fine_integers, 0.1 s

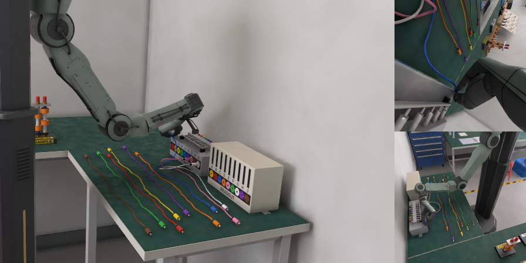R 710 -25 101, 75 35 -57, -56 78 -26, 1, tips 19 42 148, 22 71 150, 9 54 78, -13 51 69. Base. Camera -918 -1265 663, 80 54 -26, 58 -81 8
70994,-2533,10143,-8039,20230,649,64,1932,4235,14780,2151,7063,14975,864,5355,7807,-1348,5115,6902,0,0,0

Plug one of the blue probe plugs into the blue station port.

71103,-2734,9607,-8032,20233,639,0,1940,4412,14735,2173,6845,14923,814,5299,8108,-1349,5011,7118,-1,0,0
